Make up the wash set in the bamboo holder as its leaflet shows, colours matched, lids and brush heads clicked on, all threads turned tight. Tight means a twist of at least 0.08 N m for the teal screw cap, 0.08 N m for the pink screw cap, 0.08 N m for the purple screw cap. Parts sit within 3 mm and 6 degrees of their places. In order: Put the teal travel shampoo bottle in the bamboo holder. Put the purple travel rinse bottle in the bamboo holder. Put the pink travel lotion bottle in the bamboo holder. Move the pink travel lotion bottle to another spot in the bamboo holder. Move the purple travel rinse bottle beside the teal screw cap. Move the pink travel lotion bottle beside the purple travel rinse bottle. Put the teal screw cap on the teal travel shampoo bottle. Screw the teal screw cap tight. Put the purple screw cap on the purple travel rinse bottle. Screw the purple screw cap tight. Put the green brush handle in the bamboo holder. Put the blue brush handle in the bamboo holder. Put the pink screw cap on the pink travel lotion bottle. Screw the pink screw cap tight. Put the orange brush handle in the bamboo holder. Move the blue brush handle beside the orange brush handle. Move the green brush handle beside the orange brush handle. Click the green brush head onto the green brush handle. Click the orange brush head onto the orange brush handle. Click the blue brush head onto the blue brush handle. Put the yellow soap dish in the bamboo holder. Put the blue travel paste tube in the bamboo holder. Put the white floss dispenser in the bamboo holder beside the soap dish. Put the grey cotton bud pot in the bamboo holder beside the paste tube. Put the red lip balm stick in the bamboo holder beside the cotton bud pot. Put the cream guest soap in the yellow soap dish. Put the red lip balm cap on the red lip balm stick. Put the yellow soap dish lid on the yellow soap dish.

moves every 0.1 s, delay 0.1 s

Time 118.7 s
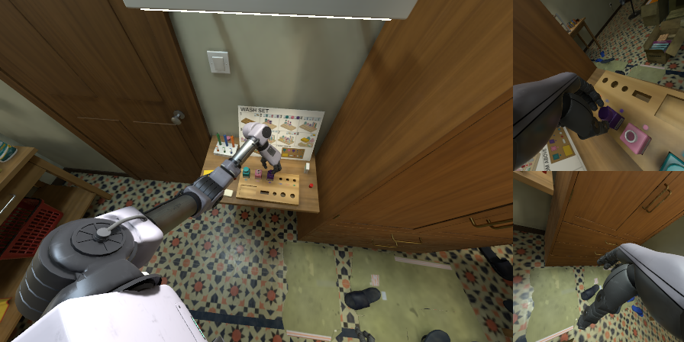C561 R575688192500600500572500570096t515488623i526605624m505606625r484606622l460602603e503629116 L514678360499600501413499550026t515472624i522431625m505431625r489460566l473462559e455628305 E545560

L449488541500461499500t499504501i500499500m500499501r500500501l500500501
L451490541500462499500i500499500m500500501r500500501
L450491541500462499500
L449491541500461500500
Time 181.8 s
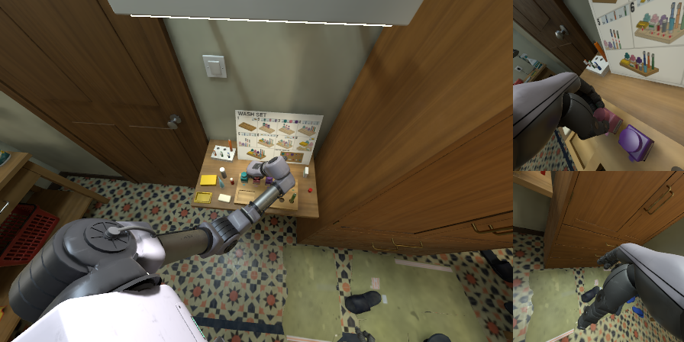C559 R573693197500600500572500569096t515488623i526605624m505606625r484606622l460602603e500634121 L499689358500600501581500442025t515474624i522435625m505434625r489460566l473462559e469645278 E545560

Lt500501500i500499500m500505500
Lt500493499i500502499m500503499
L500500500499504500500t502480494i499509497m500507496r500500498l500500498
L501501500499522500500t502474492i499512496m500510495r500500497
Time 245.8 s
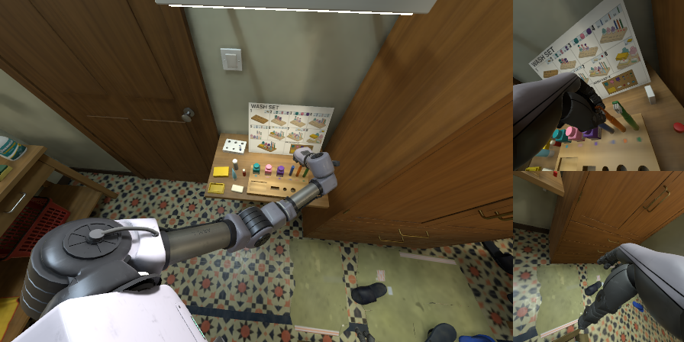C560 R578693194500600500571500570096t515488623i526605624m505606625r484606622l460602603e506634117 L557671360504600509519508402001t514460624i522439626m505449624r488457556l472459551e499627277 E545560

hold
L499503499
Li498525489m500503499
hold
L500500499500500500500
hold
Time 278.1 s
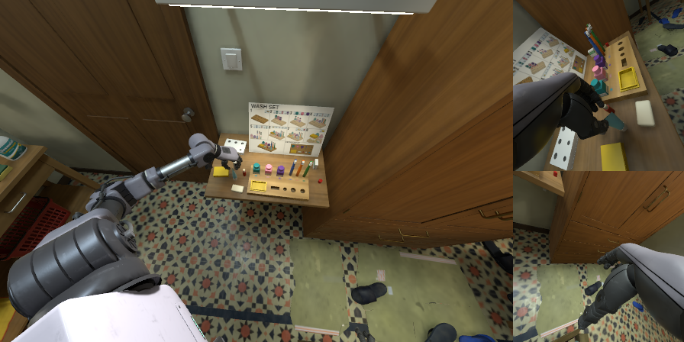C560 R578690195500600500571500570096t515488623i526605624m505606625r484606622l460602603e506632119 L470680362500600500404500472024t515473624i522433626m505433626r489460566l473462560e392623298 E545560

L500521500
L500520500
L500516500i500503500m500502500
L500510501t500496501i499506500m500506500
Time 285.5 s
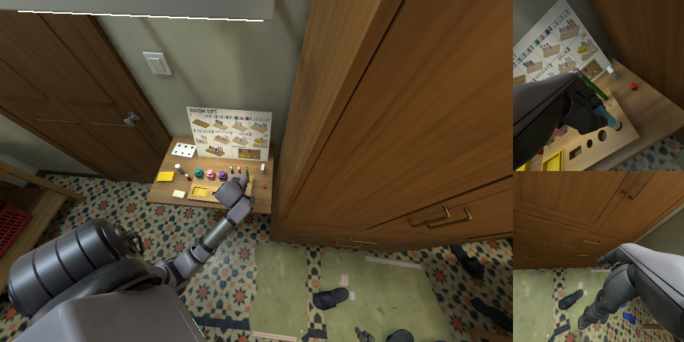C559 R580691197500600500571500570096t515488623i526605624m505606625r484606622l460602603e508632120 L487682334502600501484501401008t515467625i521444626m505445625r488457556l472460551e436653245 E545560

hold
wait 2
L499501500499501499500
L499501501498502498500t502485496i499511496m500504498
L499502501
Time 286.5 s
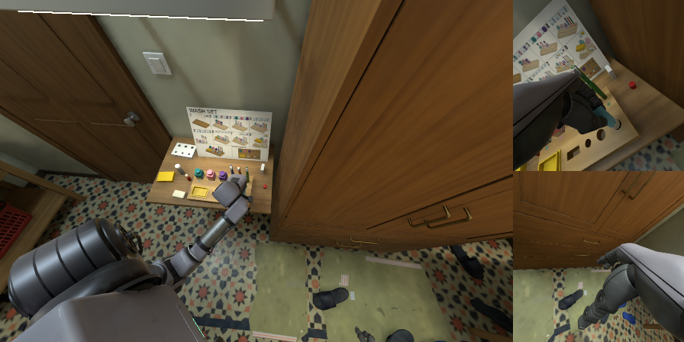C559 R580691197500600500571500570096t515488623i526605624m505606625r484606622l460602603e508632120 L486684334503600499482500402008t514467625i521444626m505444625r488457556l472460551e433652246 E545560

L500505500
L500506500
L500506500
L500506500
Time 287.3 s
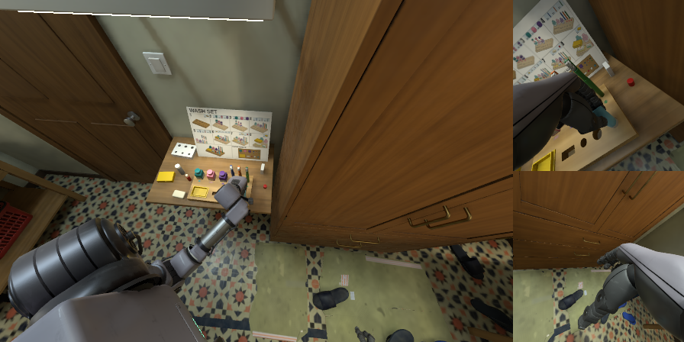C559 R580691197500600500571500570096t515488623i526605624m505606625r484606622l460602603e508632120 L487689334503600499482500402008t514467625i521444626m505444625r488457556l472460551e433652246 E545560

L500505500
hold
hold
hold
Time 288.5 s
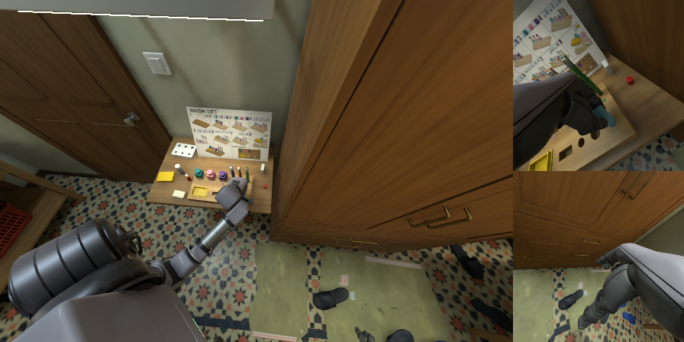C559 R580691197500600500571500570096t515488623i526605624m505606625r484606622l460602603e508632120 L486691334503600499482500402012t514469625i521442626m505442626r488457556l472460551e432652246 E545560

Lt501504499m500493500r500501505l500501504
Lt501501499r500501505l500501505
L500498500t501498500i500499500r500501505l500501505
L499489500r500501505l500501504
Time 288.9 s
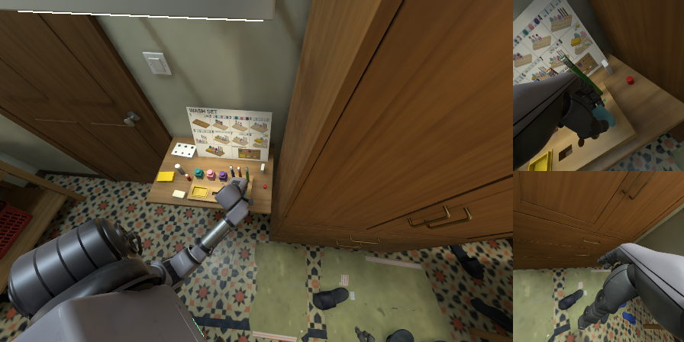C559 R580691197500600500571500570096t515488623i526605624m505606625r484606622l460602603e508632120 L486691334503600499482500402023t515473624i522434625m505435625r488458561l473461555e432652246 E545560

L499477500500501500500t500501500i500498500m500498500r500501504l500501503
L500462501500508500500t500503500i500496500m500496500l500501502
L503452502500516500500
L513449505500525501500t500502500
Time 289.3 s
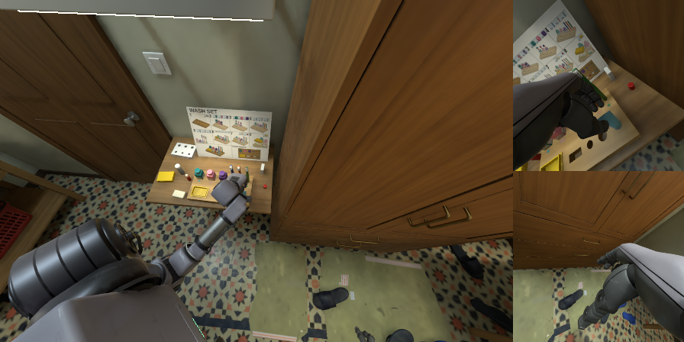C559 R580691197500600500571500570096t515488623i526605624m505606625r484606622l460602603e508632120 L486679334503600499475500403027t515474624i522432625m505432625r489460566l473462559e432652247 E545560

L524456511500531501500
L533472526500534501500
L534489541500534501500
L530498551500534500500
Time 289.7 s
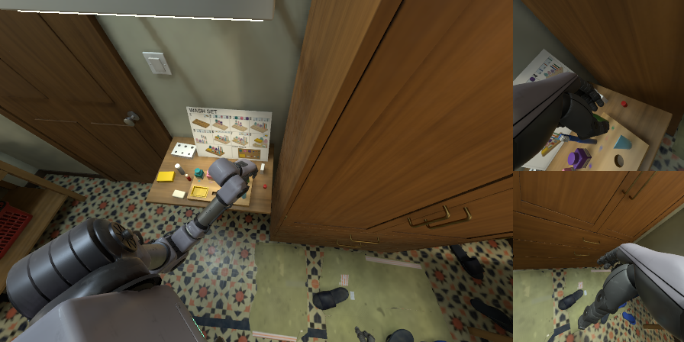C559 R580691197500600500571500570096t515488623i526605624m505606625r484606622l460602603e508632120 L496665341501600499437499422029t515475624i522431625m505431625r489460566l473463559e432652265 E545560

L526501555500534499500
L522508556501534499500
L519516553501533499500
L516531544501533499500
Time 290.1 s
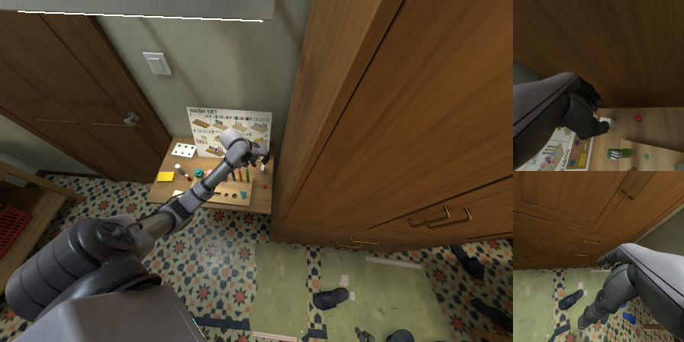C559 R580691197500600500571500570096t515488623i526605624m505606625r484606622l460602603e508632120 L507667363500600499408499461029t515475624i522431625m505431625r489460566l473463559e434644294 E545560

L512543534501532499500
L508549521501530499500
L504545510501525499500
L502536504501519500500
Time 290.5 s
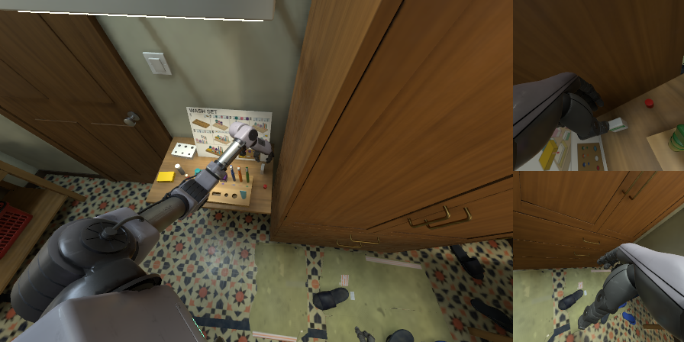C559 R580691197500600500571500570096t515488623i526605624m505606625r484606622l460602603e508632120 L511684375500600499400500504029t515475624i522431625m505431625r489460566l473463559e448635308 E545560

L500525501501512500500
L500513500
L500507500
hold
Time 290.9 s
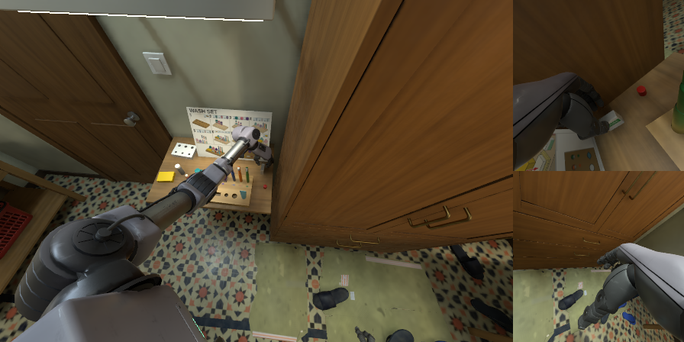C559 R580691197500600500571500570096t515488623i526605624m505606625r484606622l460602603e508632120 L511693376500600500402500518029t515475624i522431625m505431625r489460566l473463559e455631312 E545560

hold
hold
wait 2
L500507500
L500514501
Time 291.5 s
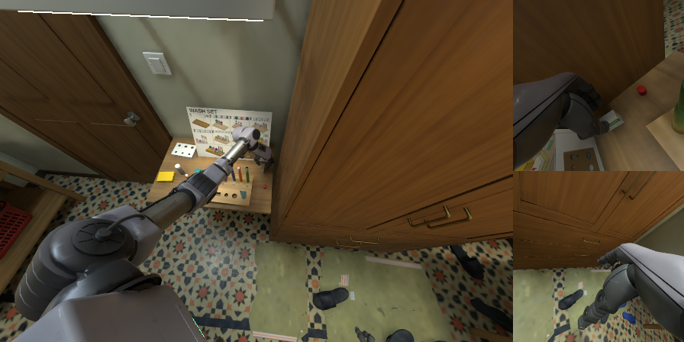C559 R580691197500600500571500570096t515488623i526605624m505606625r484606622l460602603e508632120 L511693376500600500402500518029t515475624i522431625m505431625r489460566l473463559e456631312 E545560

L500517500
L501514500t500498500i500501500m500502500
L500510500t500494500i500504500m500505500
L500506500m500505500
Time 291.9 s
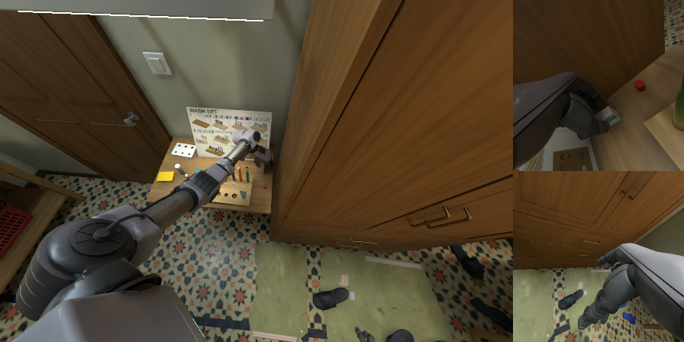C559 R580691197500600500571500570096t515488623i526605624m505606625r484606622l460602603e508632120 L511699376500600500402500518029t515475624i522431625m505431625r489460566l473463559e458629313 E545560

Lt500495500i500504500m500505500
Lt500496500i500504500m500505500
Lt500496500i500504500m500505500
Lt500501500i500504500m500501500
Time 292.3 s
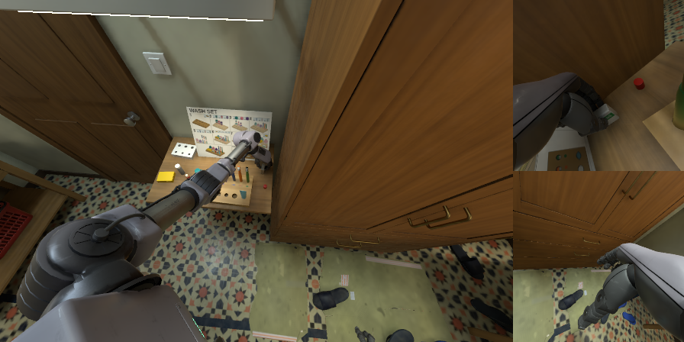C559 R580691197500600500571500570096t515488623i526605624m505606625r484606622l460602603e508632120 L511701376500600500402500518017t515469625i522436625m505438626r489460566l473463559e459629313 E545560

Lt500499499i500501500m500502499
Lt501493498i500501499m500504498
Lt501487497i500503499m500506498r500500497l500500498
Lt501485495i500505498m500507497
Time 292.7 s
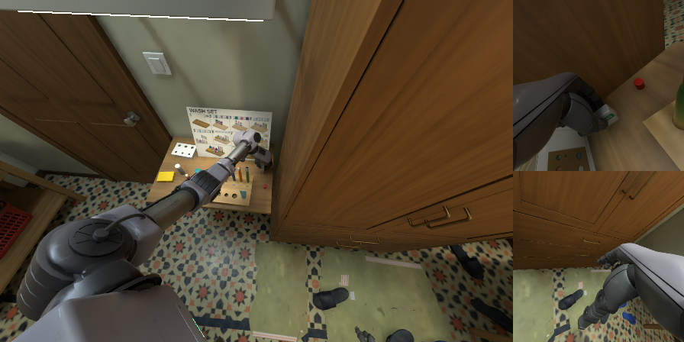C559 R580691197500600500571500570096t515488623i526605624m505606625r484606622l460602603e508632120 L511701376500600500402500518015t515469624i522438625m505439626r489460566l473463559e459629313 E545560

L500498500t501487496i500506498r500500497l500500497
L500489500500496500500r500500497
L499479499500491500500l500500498
L497469494500483500500r500500497l500500498
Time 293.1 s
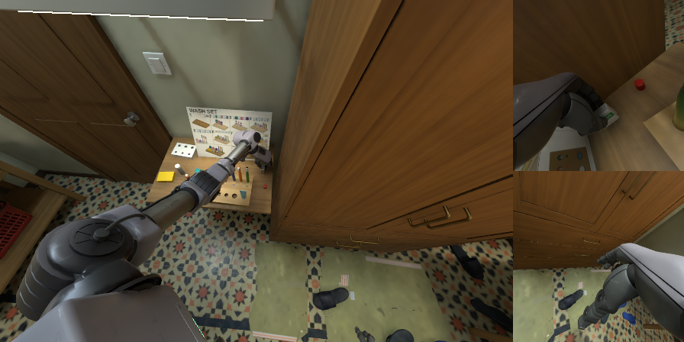C559 R580691197500600500571500570096t515488623i526605624m505606625r484606622l460602603e508632120 L512699376500600500401500516013t515467624i522438625m505439625r489460562l473463556e458630312 E545560

L495462488500477500500
L493457479500471499500r500499497l500499498
L491456471499467499500
L488457462499464499500
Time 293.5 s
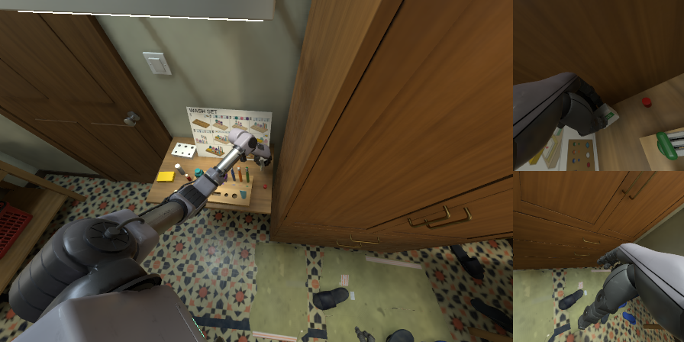C559 R580691197500600500571500570096t515488623i526605624m505606625r484606622l460602603e508632120 L510684372500600501401500486013t515467624i522438625m505439625r488459558l473462554e444639302 E545560

L487462457499465499500r500499499l500499498
L487468457500467499500
L487473461500470500500
L489479468499475500500
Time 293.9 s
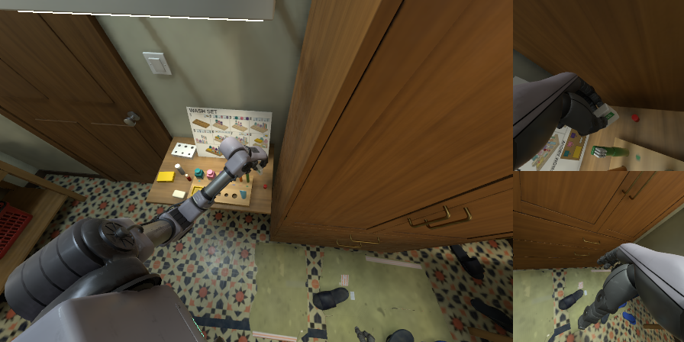C559 R580691197500600500571500570096t515488623i526605624m505606625r484606622l460602603e508632120 L505668355501600501419501441013t515467624i522438625m505439625r488458557l473461552e434648284 E545560

L492485476499482500500r500499499l500499499
L494491485499490501500
L497496494500496501500
L500499499
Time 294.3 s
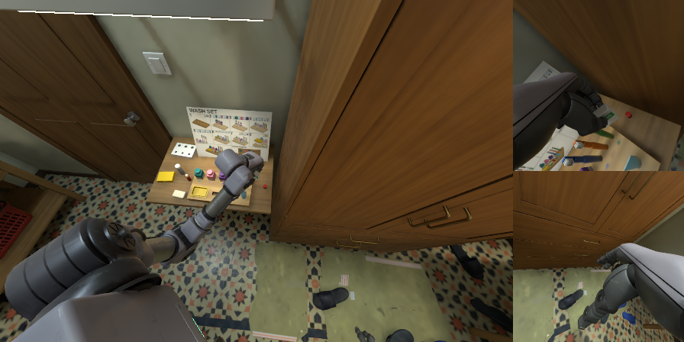C559 R580691197500600500571500570096t515488623i526605624m505606625r484606622l460602603e508632121 L501661345502600500438502421013t515467624i522438625m505439625r488457556l472460551e439652271 E545560

hold
hold
B496499506
B487497520
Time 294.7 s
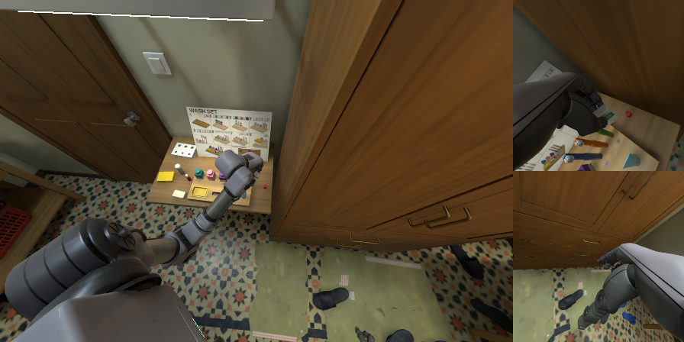C559 R580691197500600500571500570096t515488623i526605624m505606625r484606622l460602603e508632120 L501661344501600501439502421013t515467624i522438625m505439625r488457556l472460550e440652270 E545560

B476494539
B466490554
B461488561
B461488561
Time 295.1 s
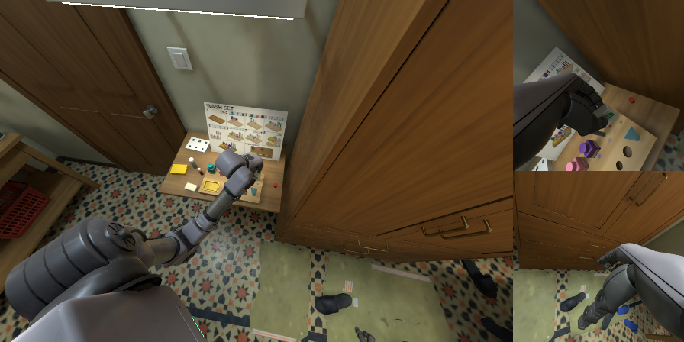C560 R577693195500600500570500572096t515488623i526605624m505606625r484606622l460602603e506634117 L495662341501600501440501420013t515467624i522438625m505439625r488457556l472460550e436654266 E545560

B466490554
L500499501500500500500 B476493539
B488497520
L502499502
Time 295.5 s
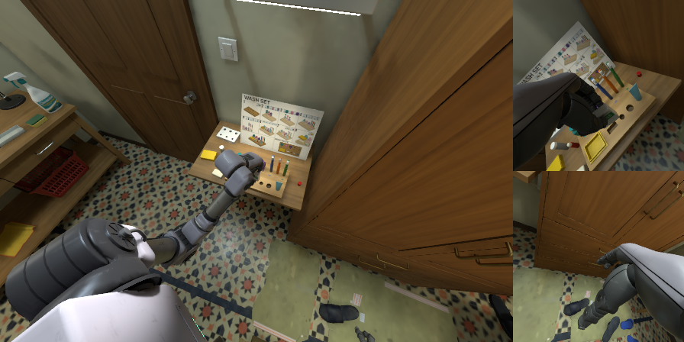C560 R575692193500600500571500571096t515488623i526605624m505606625r484606622l460602603e504633116 L495662340502600500439501421013t515467624i522438625m505439625r488457556l472460550e435653266 E545560

hold
hold
hold
hold
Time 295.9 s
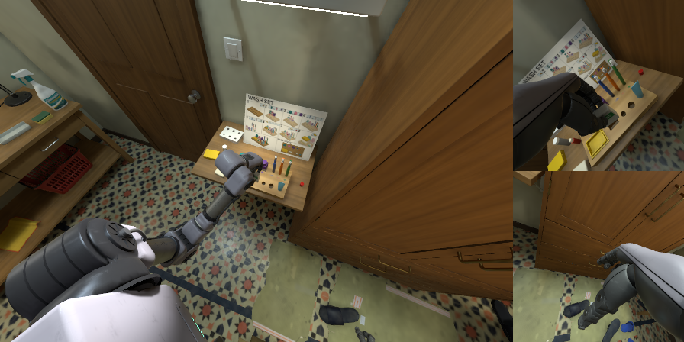C560 R577694194500600500571500570096t515488623i526605624m505606625r484606622l460602603e506635117 L498663341502600501439501421013t515467624i522438625m505439625r488457556l472460550e437655267 E545560

L500500500
hold
hold
L500510507500497500500
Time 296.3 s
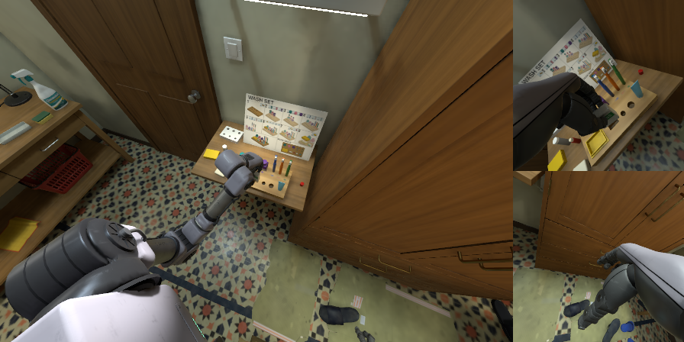C560 R577694194500600500571500570096t515488623i526605624m505606625r484606622l460602603e506635117 L498663341502600501439501421013t515467624i522438625m505439625r488457556l472460550e437655267 E545560

L500521515500493500500
L499535523500490500500
L499545527500487500500
L498550525500486500500
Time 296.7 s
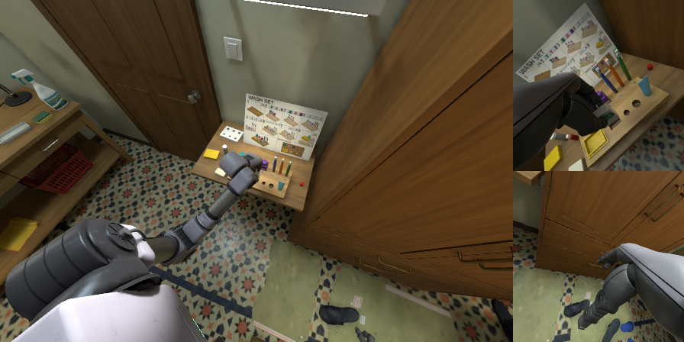C560 R577694194500600500571500570096t515488623i526605624m505606625r484606622l460602603e506635117 L498674348501600500448501415013t515467624i522438625m505439625r488457556l472460550e437654268 E545560

L499546519501487500500
L500536511501491500500
L500526505501494500500
L500514502
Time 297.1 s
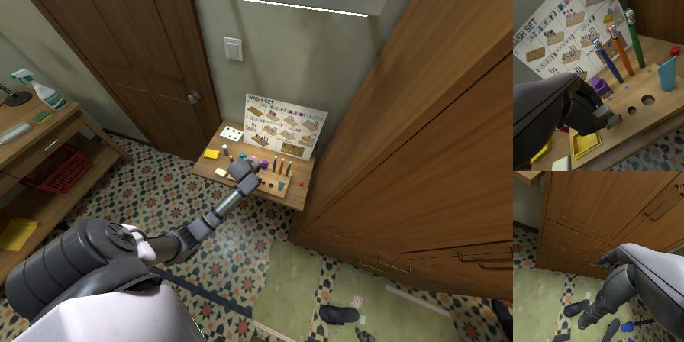C560 R577694194500600500571500570096t515488623i526605624m505606625r484606622l460602603e506635117 L498691355501600500461501408013t515467624i522438625m505439625r488457556l472460550e439654268 E545560

L500507500
hold
L500501500
hold
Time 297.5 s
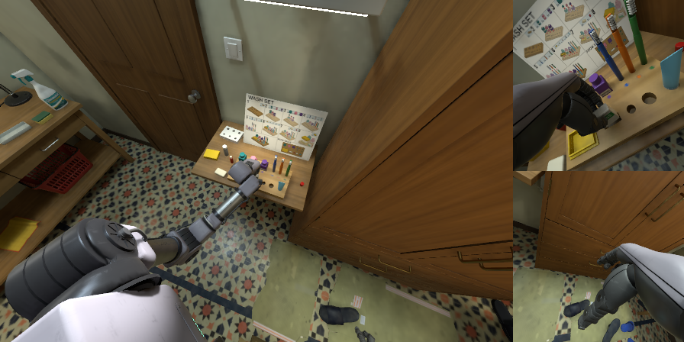C560 R577694194500600500571500570096t515488623i526605624m505606625r484606622l460602603e506635117 L498694355501600501463501407013t515467624i522438625m505439625r488457556l472460550e440655267 E545560

hold
hold
hold
hold
L501500500
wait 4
L500500499502501501500t500488497
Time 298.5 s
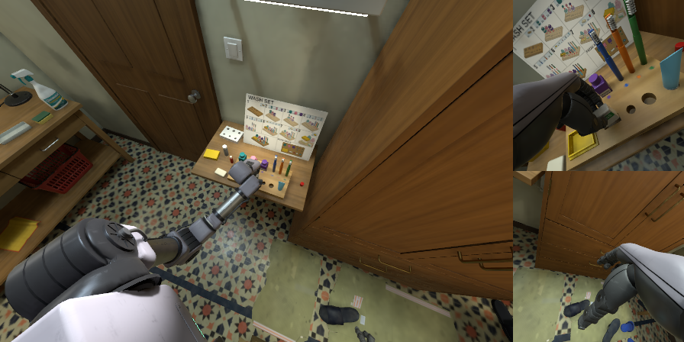C560 R577694194500600500571500570096t515488623i526605624m505606625r484606622l460602603e506635117 L498694355501600501463501407013t515467624i522438625m505439625r488457556l472460550e440655267 E545560

L500501498504503502500
L500503498
L500504499
L500505501
